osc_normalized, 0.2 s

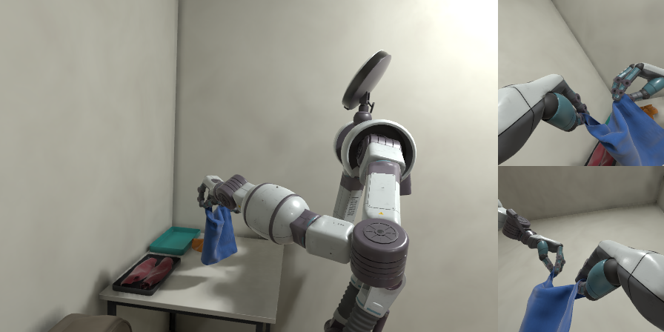R 565 107 347, 70 70 -16, 13 10 99, 0, tips 19 48 153, 28 65 155, 6 64 154. L 602 237 384, 43 -48 -76, -51 57 -64, 0, tips 19 -54 152, 34 -59 154, 5 -59 154. Base. Camera 266 1400 704, 16 -98 -14, -98 -17 6

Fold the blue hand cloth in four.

[0.000, 0.000, 0.000, 0.000, 0.000, 0.000, 1.00, 0.000, 0.000, 0.000, 0.000, 0.000, 0.000, 0.000, 0.000, 0.000, 0.000, 0.000, 0.000, 0.000, 0.000, 0.000, 1.00, 0.000, 0.000, 0.000, 0.000, 0.000, 0.000, 0.000, 0.000, 0.000, 0.000, 0.000, 0.000]
